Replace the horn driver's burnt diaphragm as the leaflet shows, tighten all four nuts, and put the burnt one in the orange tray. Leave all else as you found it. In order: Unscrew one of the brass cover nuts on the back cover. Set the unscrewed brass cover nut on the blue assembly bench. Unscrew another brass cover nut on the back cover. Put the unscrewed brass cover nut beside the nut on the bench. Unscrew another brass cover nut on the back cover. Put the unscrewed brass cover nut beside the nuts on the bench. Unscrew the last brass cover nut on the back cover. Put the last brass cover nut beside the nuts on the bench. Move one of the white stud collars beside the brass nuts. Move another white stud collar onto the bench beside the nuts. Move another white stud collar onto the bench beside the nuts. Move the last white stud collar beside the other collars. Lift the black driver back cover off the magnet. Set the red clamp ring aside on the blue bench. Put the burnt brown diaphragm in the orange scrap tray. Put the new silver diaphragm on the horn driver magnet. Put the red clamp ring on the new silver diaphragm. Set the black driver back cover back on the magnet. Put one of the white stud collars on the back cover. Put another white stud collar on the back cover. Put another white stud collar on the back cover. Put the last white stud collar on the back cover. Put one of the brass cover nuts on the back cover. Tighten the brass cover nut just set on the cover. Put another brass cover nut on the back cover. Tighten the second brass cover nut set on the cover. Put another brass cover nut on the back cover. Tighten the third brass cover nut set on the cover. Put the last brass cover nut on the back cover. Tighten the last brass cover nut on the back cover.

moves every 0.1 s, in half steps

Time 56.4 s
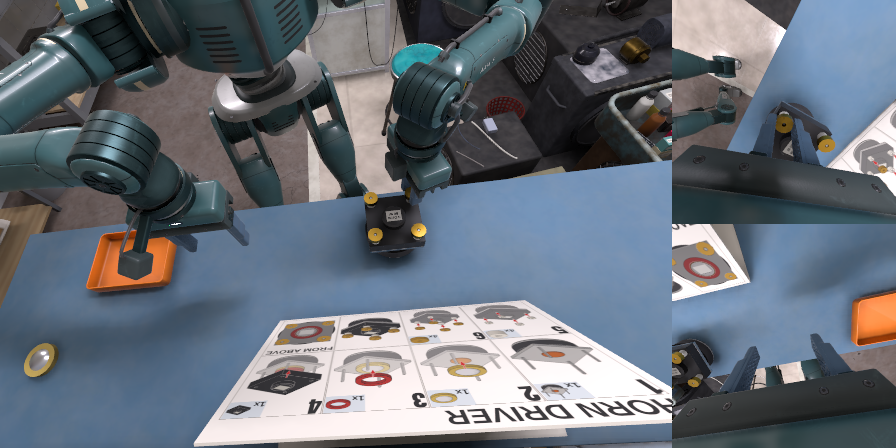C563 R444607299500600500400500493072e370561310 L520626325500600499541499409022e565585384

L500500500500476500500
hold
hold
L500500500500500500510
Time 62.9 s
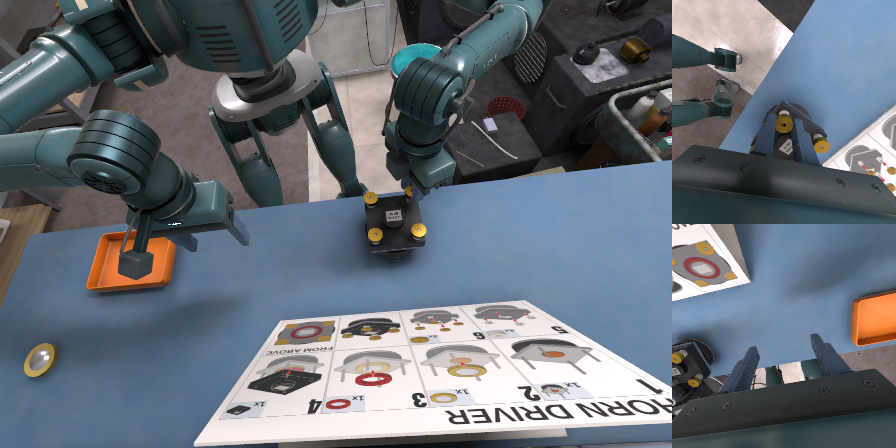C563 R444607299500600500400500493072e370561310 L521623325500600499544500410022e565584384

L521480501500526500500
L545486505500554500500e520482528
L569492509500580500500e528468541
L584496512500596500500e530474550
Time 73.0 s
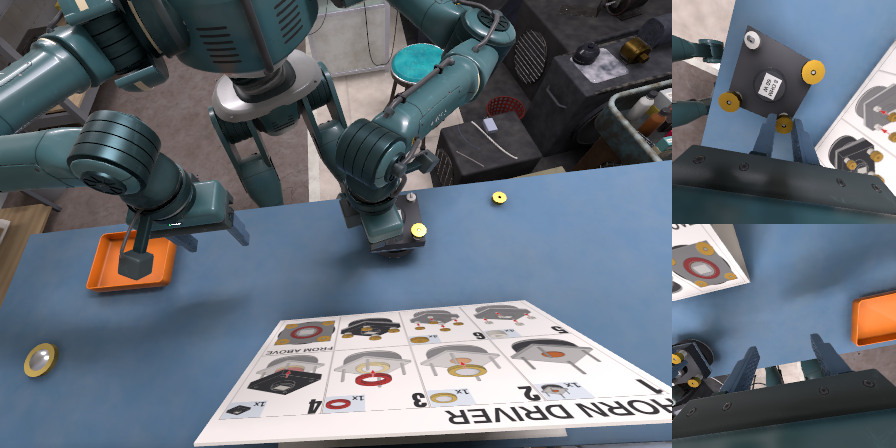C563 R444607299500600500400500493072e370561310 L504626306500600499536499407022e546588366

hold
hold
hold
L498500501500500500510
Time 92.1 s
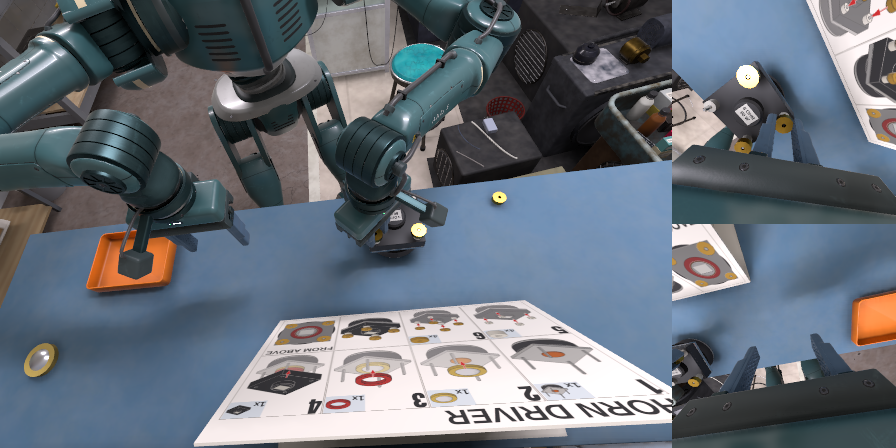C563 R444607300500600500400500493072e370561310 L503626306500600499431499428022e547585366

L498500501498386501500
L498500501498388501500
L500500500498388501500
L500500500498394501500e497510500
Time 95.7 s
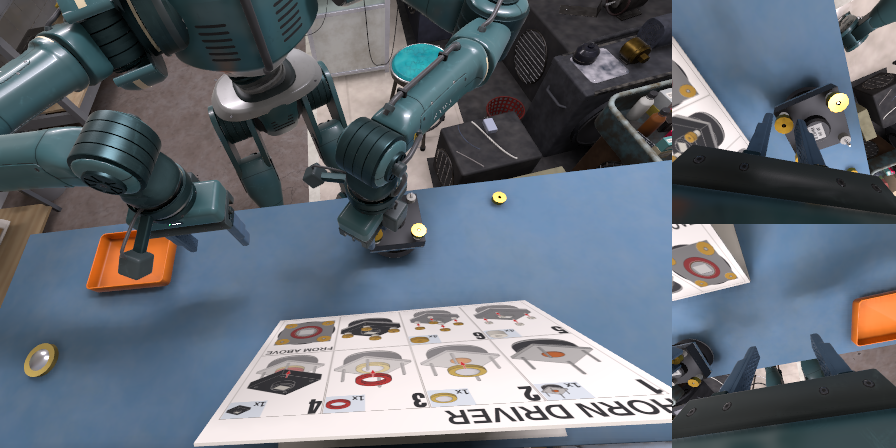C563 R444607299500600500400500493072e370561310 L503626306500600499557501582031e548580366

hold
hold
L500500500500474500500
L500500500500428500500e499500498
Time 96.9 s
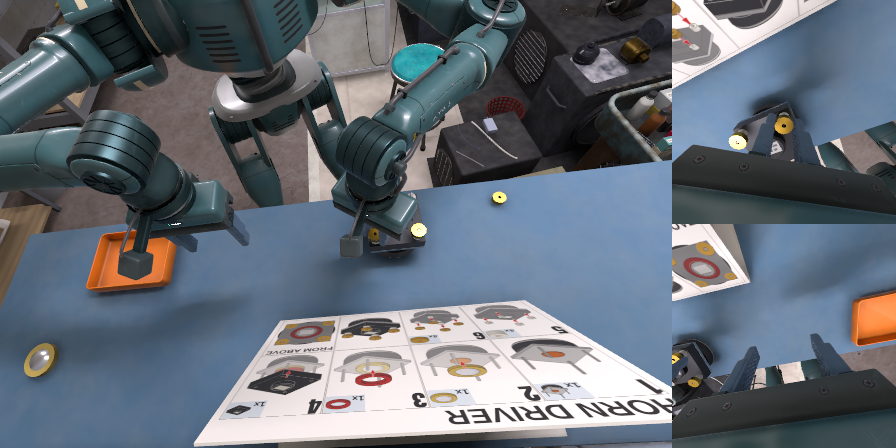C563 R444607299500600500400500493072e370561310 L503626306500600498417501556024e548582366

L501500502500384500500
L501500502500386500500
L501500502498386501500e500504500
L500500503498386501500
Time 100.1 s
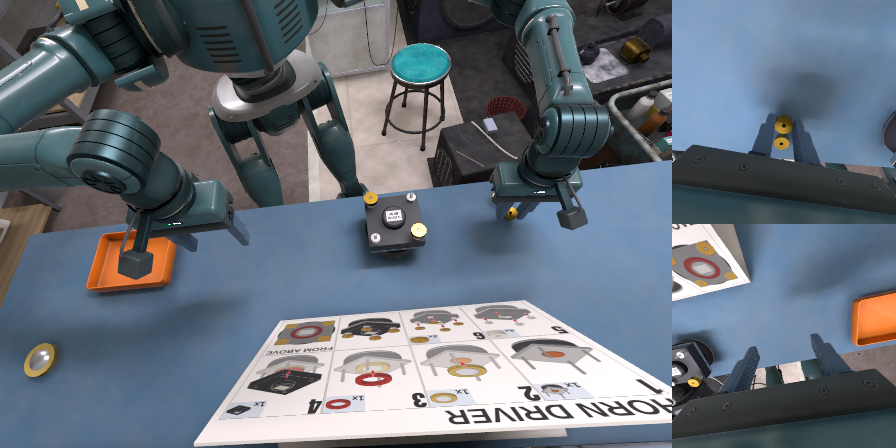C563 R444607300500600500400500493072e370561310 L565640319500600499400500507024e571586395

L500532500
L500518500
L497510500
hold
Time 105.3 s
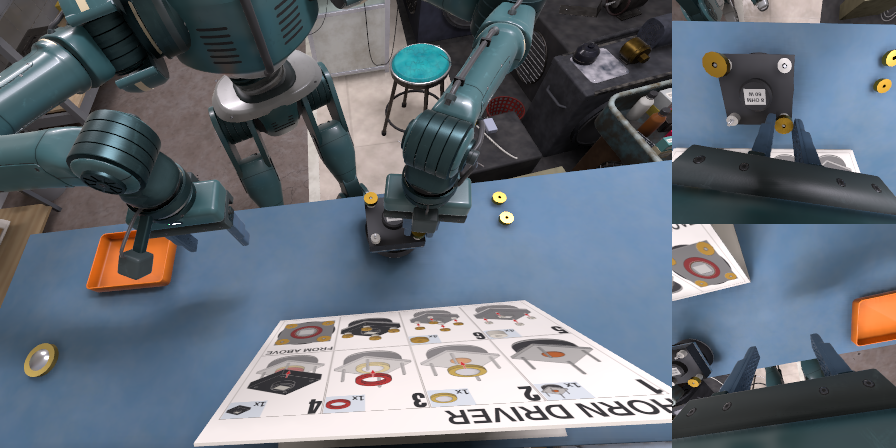C563 R444607300500600500400500493072e370562310 L521626308500600499599500484024e557580374

hold
hold
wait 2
L500500500500452500500
L500500500500406500500
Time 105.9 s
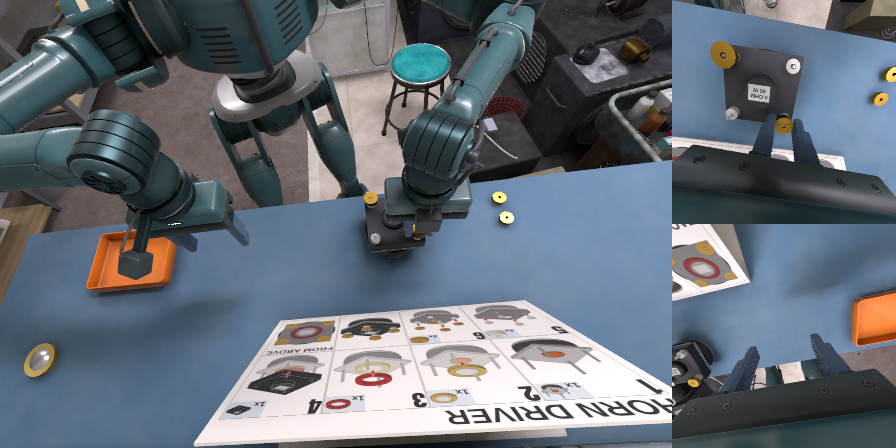C563 R444607300500600500400500493072e370562310 L521626308500600499600500497023e557580374

L502500499498388501500e500500500
L502500499498386501500
L502500499498386501500
L503500500500386500500
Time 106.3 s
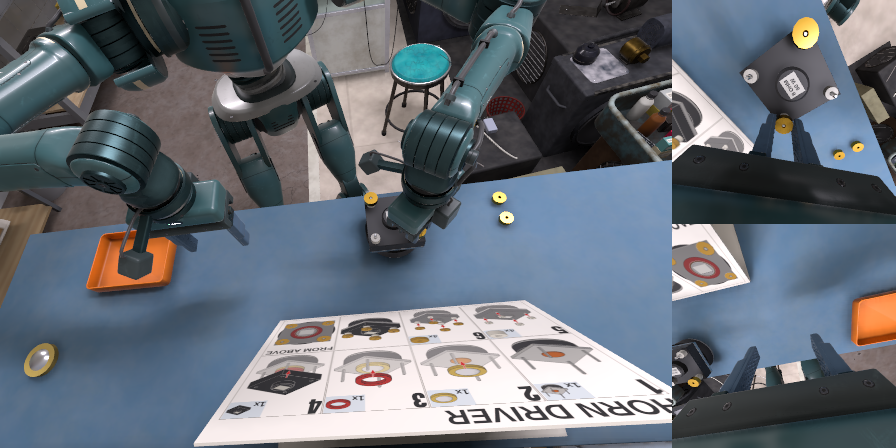C563 R444607300500600500400500493072e370561310 L521626308500600499561501580023e557581374

L503500500500386500500e501500502
L503500500500388500500
L503500500500386500500
L501500502498388501500
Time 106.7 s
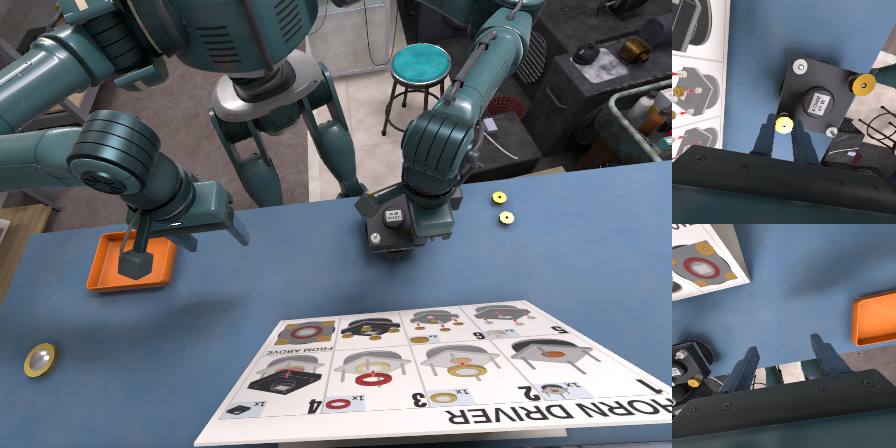C563 R444607299500600500400500493072e370561310 L521626307500600499481501598022e556582374

L501500502498386501500
L501500502501386502500e499502498
L501500502501388502500
L500500500500388500500
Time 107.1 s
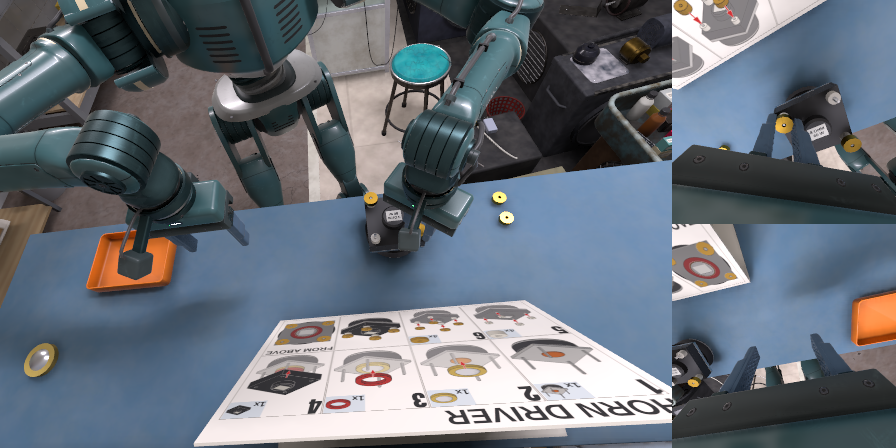C563 R444607299500600500400500493072e370561310 L521626307500600499414501551022e556583374

L500500500500388500500
L501500502500386500500e499502498
L501500502498386501500
L501500502498386501500
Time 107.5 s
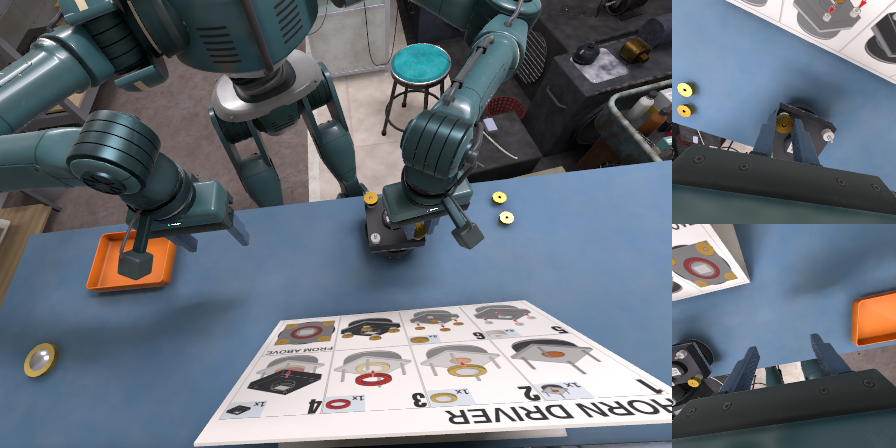C563 R444607299500600500400500493072e370561310 L521626307500600498405500469022e556584374

L501500502500388503500
L501500502500388503500
L501500502501386502500e500506503
L501500502500386500500
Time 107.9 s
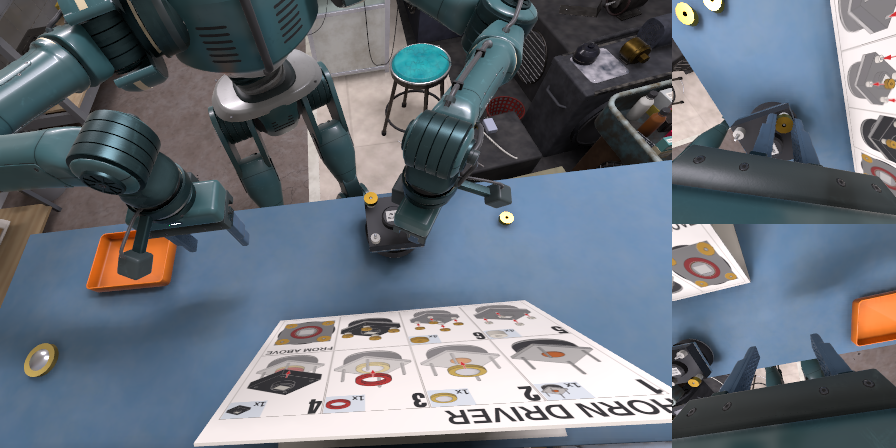C563 R444607299500600500400500493072e370561310 L521626307500600499450499413022e555587373

L501500502500386500500
L501500502500386500500
L501500502500386500500e499504498
L501500502500396500500
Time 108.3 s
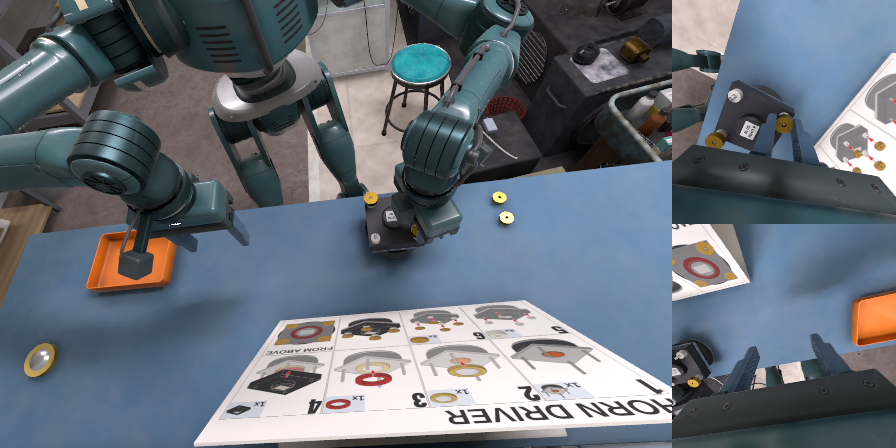C563 R444607299500600500400500493072e370561310 L521626307500600499532499405022e555588373

L501500502498434501500
L501500502500476500500
L501500502500496500500
hold
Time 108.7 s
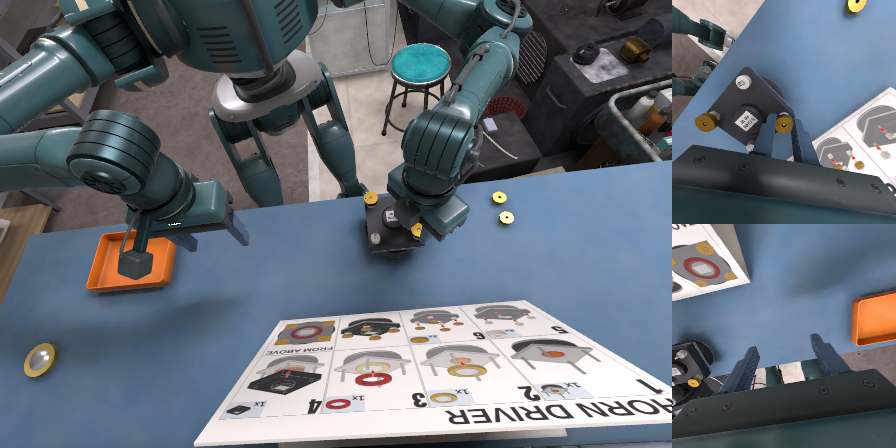C563 R444607299500600500400500493072e370561310 L521626307500600498559499419022e554589373

L501500502500500500510
L501500502500500500509
hold
L498500501500502500500
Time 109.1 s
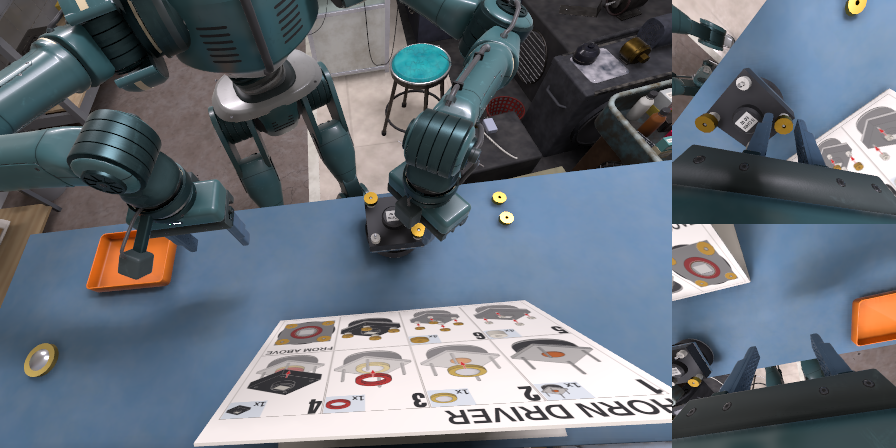C563 R444607300500600500400500493072e370561310 L522626308500600498559499419031e555589373

L498500501500510500500
L500500500500550500500
L500500500500594500500
L500500500502614499500
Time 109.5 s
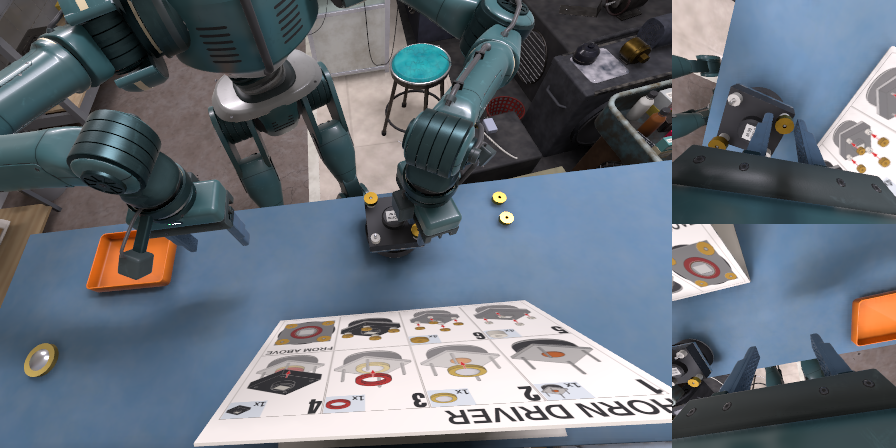C563 R444607300500600500400500493072e370561310 L522626308500600499515499401031e555589373

L499500498502618499500e503484500
L499500498500618500500
L500500500500618500500
L501500502500618500500
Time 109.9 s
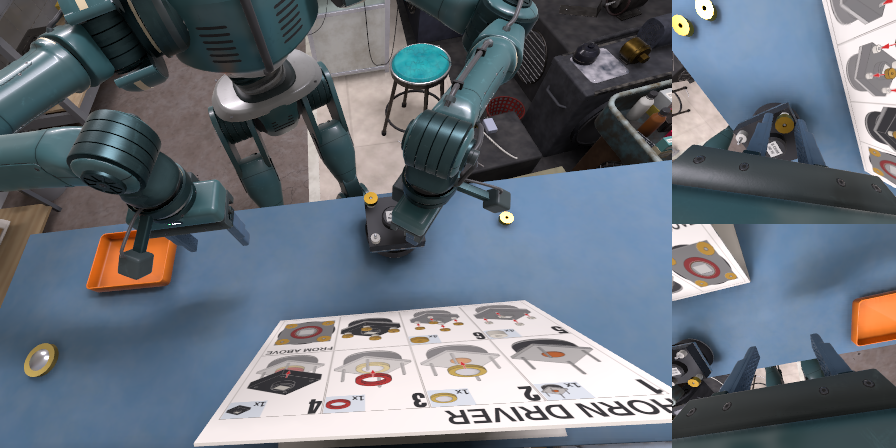C563 R444607300500600500400500493072e370561310 L521626308500600499442499418031e555586373

L502500499500618500500
L500500500500618500500e503488500
L500500500499620498500
L500498500499618498500
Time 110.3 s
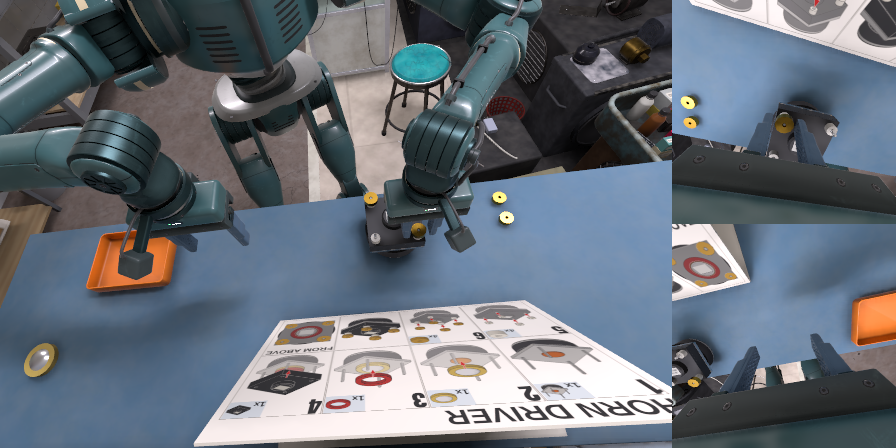C563 R444607300500600500400500493072e370561310 L522626308500600498400500504031e556584374

L500500500500618500500
L500500500502618499500
L500500500500618497500e500486497
L500500500500618500500
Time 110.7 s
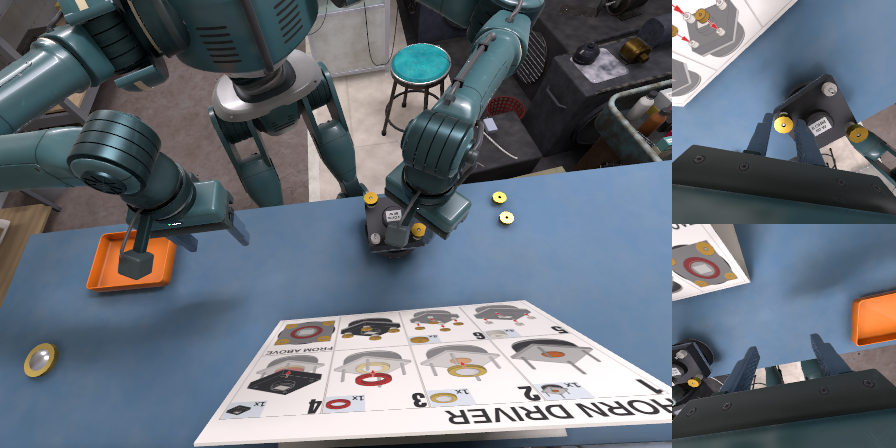C563 R444607299500600500400500493072e370561310 L521626308500600499440501580031e556583374

L500500500500618500500
L500500500500618500500
L500500500500618500500
L500500500499618498500e503492503
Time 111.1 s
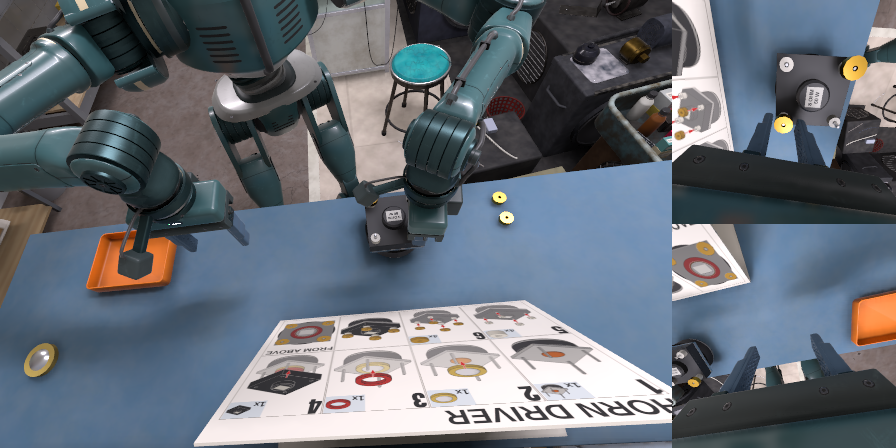C563 R444607299500600500400500493072e370561310 L521626308499600499523501597031e556582374

L500500500499618498500
L500500500500620500500
L500502500502620499500
L500500500499618498500e502490499
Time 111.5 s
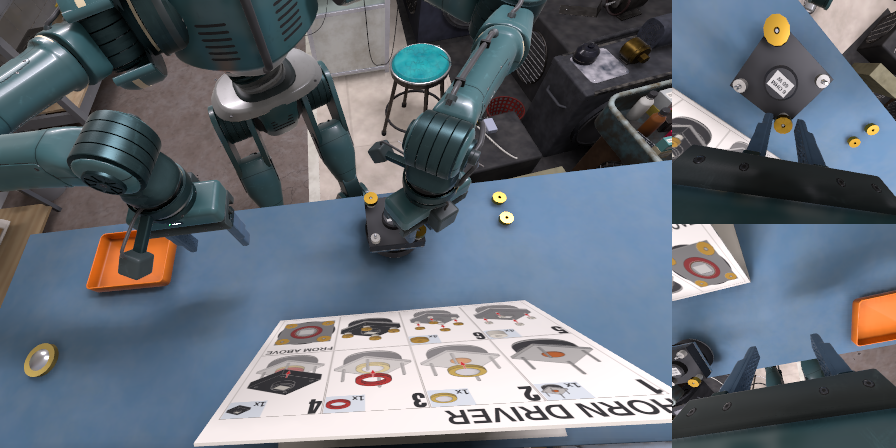C563 R444607299500600500400500493072e370561310 L521626308500600499590501543031e557581374

L500498500499612498500
L500498500500590500500
L500500500500558500484
L500502500500528500500
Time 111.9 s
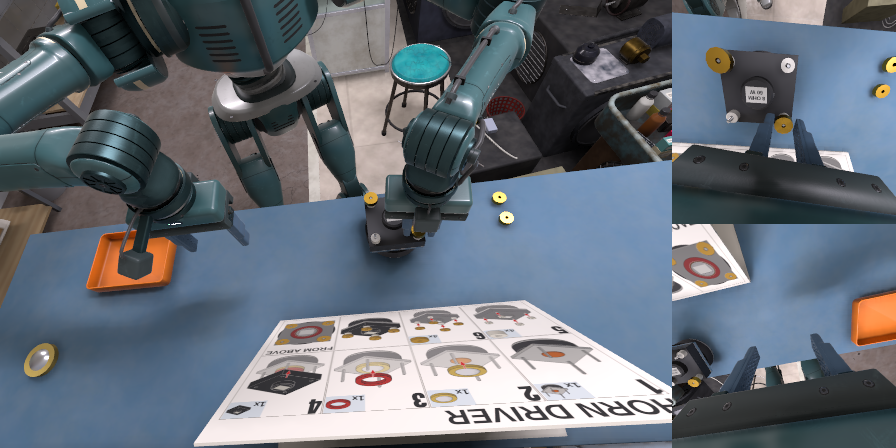C563 R444607299500600500400500493072e370561310 L521626308500600498599500487024e557580374

L500500500500508500500
hold
L500500500500492500500
L500500500500454500492
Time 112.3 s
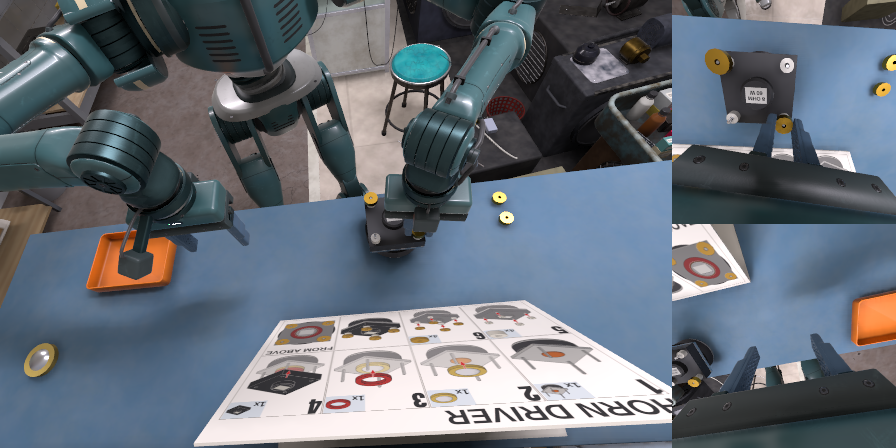C563 R444607299500600500400500493072e370561310 L521626308500600498600500492022e557580374

L500500500500410500500
L500500500500390500500e500498500
L502500499501388502500
L502500499501386502500
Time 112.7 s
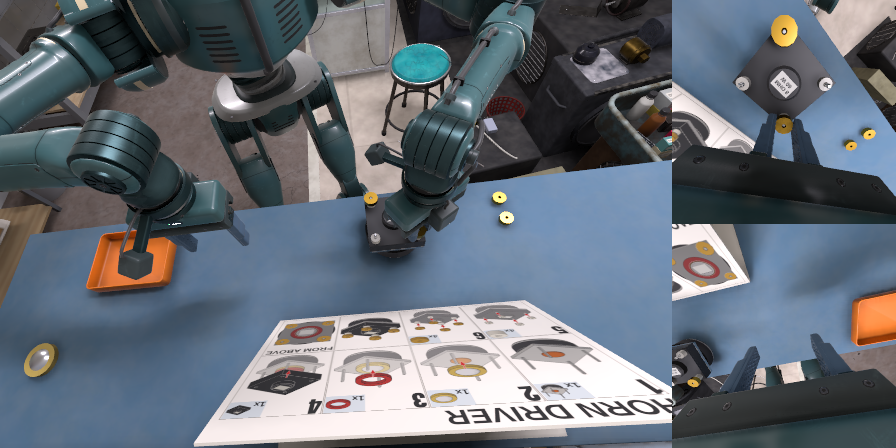C563 R444607300500600500400500493072e370561310 L521626308500600499575501566022e557580374

L503500500498386501500
L503500500500386500500
L503500500500388500500e500502500
L503500500500388500500
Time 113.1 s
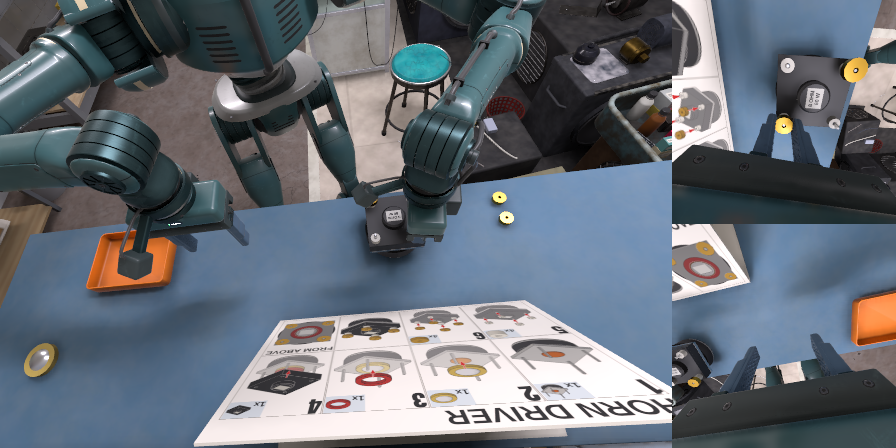C563 R444607299500600500400500493072e370561310 L521626307500600499501501600022e556581374

L503500500500386500500
L501500502500386500500
L501500502500386500500e500500500
L501500502498386501500
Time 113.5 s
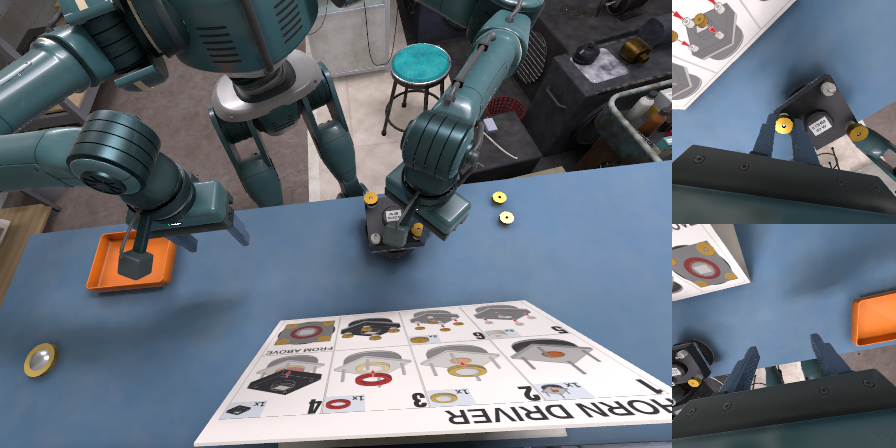C563 R444607299500600500400500493072e370561310 L521626307500600499426501567022e556582373

L503500503498386501500
L503500503501386502500
L501500502501386502500
L500500503501388502500e499502498
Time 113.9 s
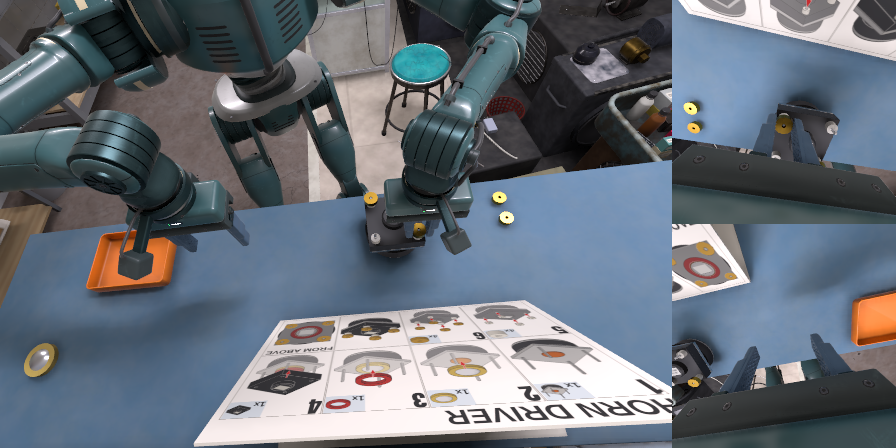C563 R444607299500600500400500493072e370561310 L521626307500600499401500488022e556584373

L500500503501388502500
L500500503500388503500
L500500503500386503500
L500500503500386503500
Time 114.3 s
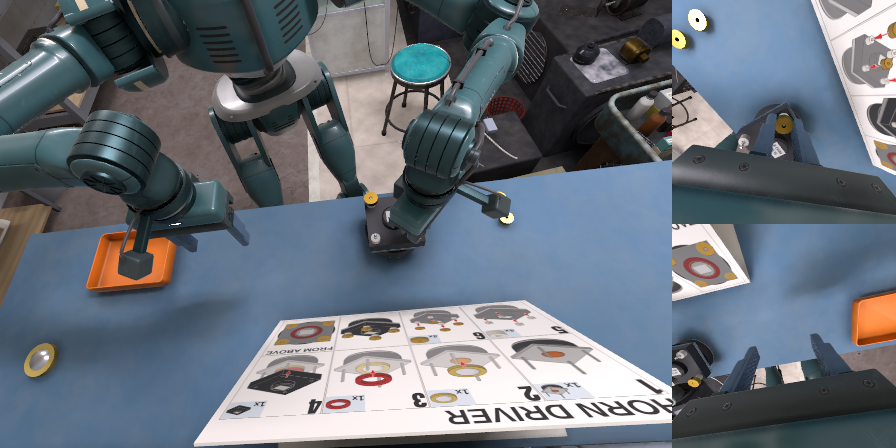C563 R444607299500600500400500493072e370561310 L522626307500600499443499418022e555586373

L500500503500388500500e500508503
L498500501500386500500
L498500501500386500500
L498500501498388501500e500510503
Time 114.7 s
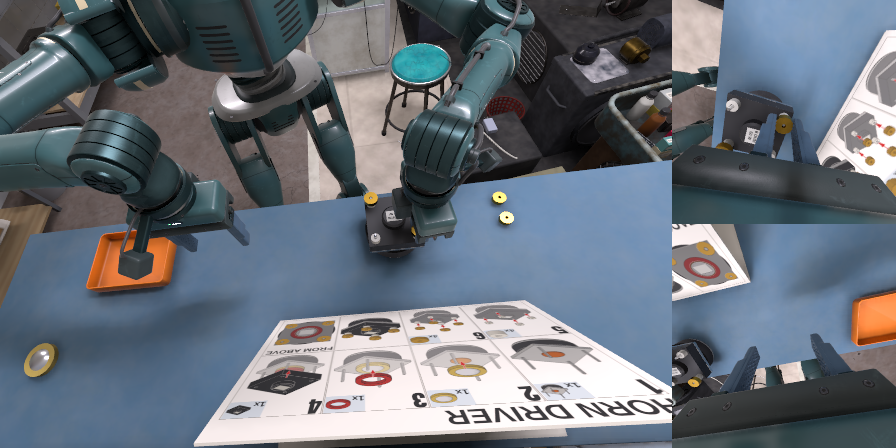C563 R444607299500600500400500493072e370561310 L522626307500600499524499403022e555588373

L498500501498396501500
L498500501498434501500
hold
hold
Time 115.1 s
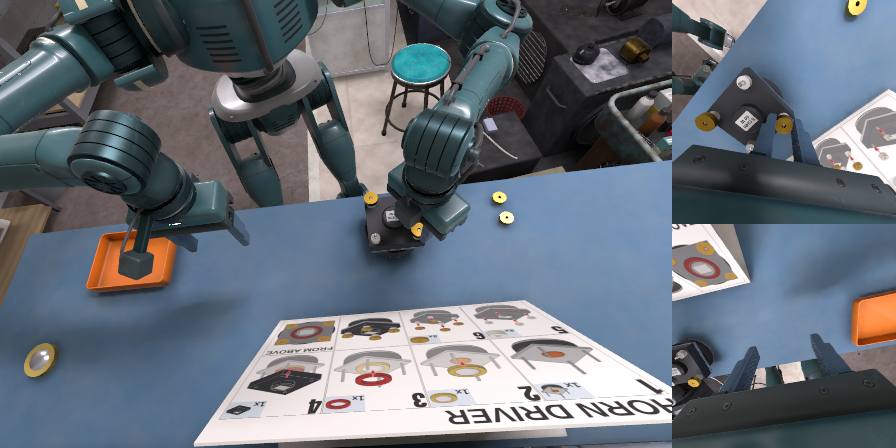C563 R444607299500600500400500493072e370561310 L522626308500600498560499420022e554589373

L500500500500500500500
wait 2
L498500501500502500510
L498500501500502500509
hold
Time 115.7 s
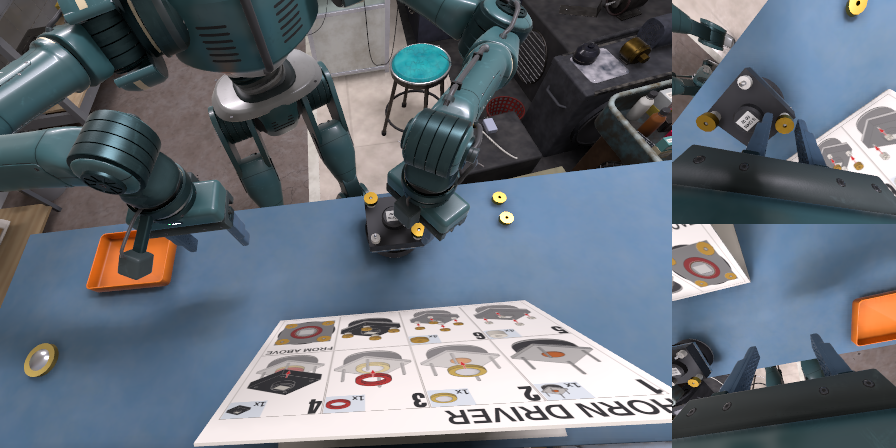C563 R444607300500600500400500493072e370561310 L521626308500600499559499420031e554589373

hold
L502500499500508500500
L502500499500548500500
L500500500500592500500
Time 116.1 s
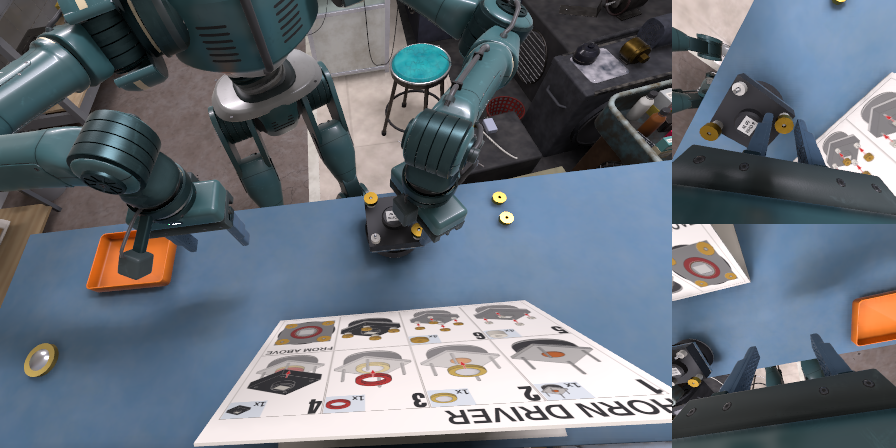C563 R444607299500600500400500493072e370561310 L522626308500600498538499408031e555589373

L500500500500614500500e506484501
L500500500500620500500
L500500500500620500500
L500500500502620499500
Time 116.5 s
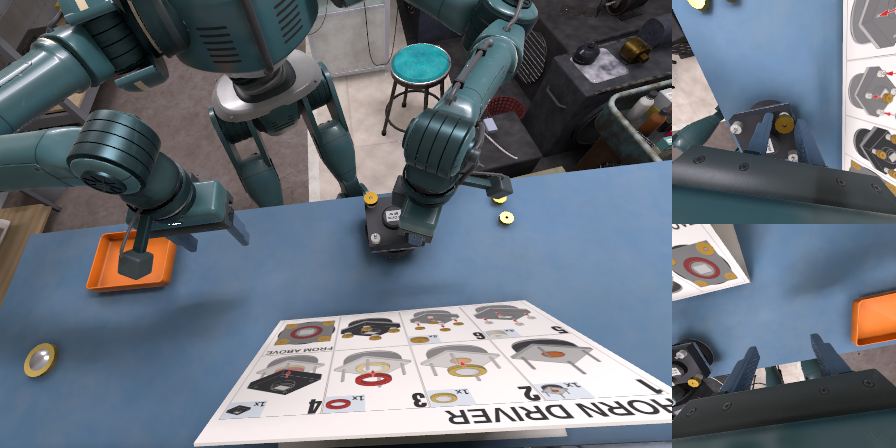C563 R444607300500600500400500493072e370561310 L521626308499600499453498412031e556587374

L500500500500618497500
L500500500500618500500e504486502
L500500500500618500500
L500500500500618500500
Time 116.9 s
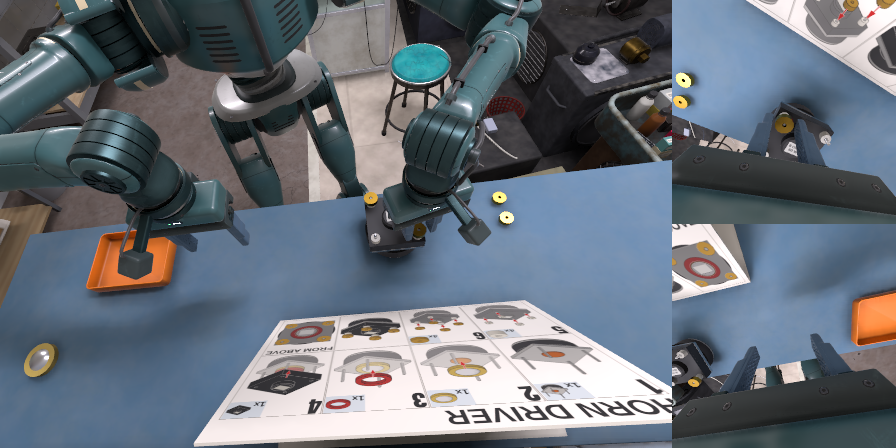C563 R444607300500600500400500493072e370561310 L521626308500600499405499470031e556584374

L500500500500618500500
L502500499499618498500
L500500500499620498500e502488499
L500500500502620499500
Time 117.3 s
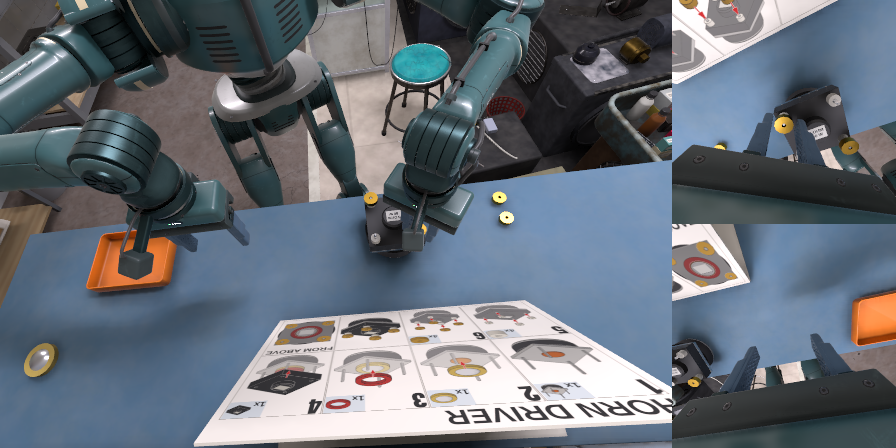C563 R444607300500600500400500493072e370561310 L521626308500600498417501555031e556583374

L500498500502618499500
L500500500500618500500
L500500500499620498500
L501500502499618498500e503488500
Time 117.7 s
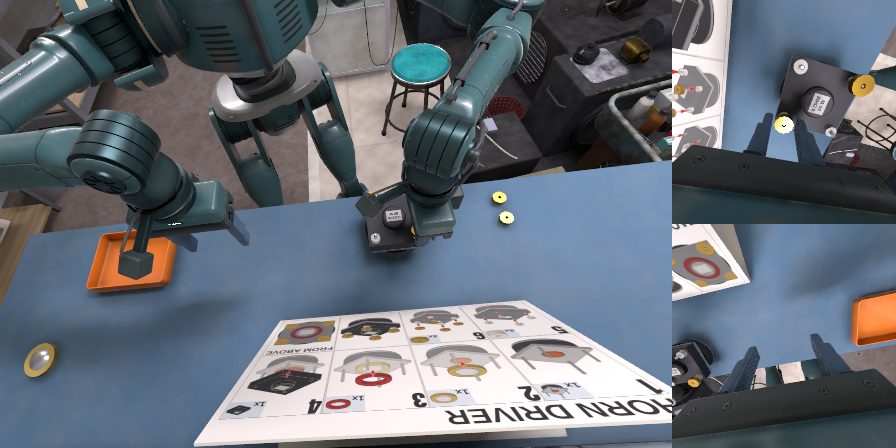C563 R444607300500600500400500493072e370561310 L521626308500600498502502600031e556582374

L500500500500618500500
L500500500500618500500
L500500500500620500500
L500500500499618498500
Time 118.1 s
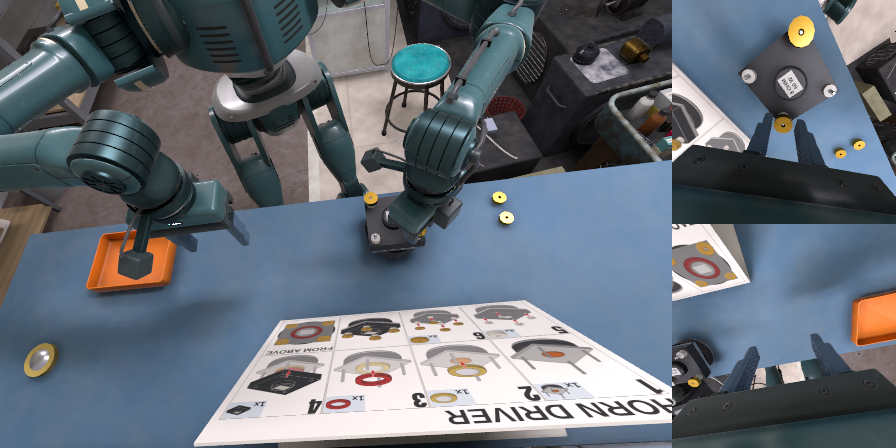C563 R444607299500600500400500493072e370561310 L522626308499600499578501562031e557581374

L500500500499618498500e501494502
L500500500500614497500
L500500500502588499500
L500500500500558500484
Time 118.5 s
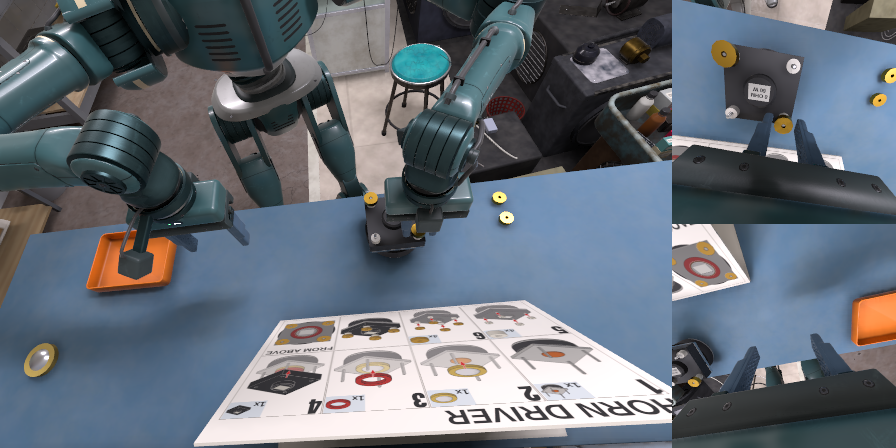C563 R444607300500600500400500493072e370561310 L522626308500600499600500499031e557580374

L500500500500530500500
L500500500500510500500
hold
L500500500500492500500
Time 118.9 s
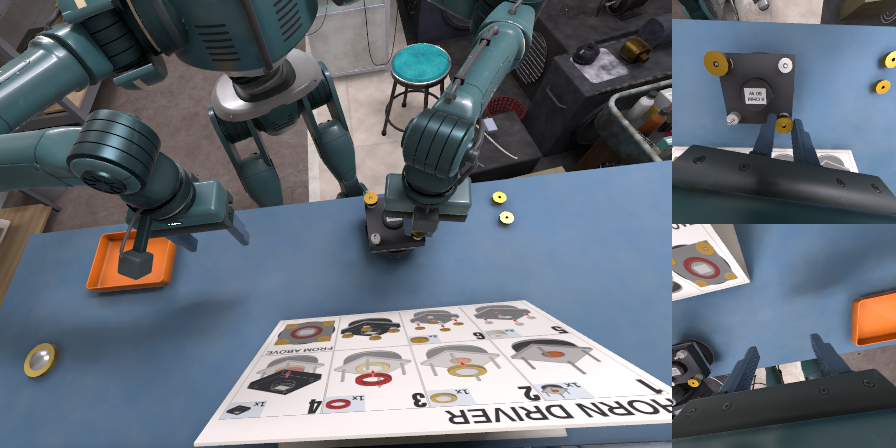C563 R444607300500600500400500493072e370561310 L521626308500600499599500486022e557580374

L500500500500452500492
L500500500500410500500e501498502
L500500500498392501500
L502500499498388501500
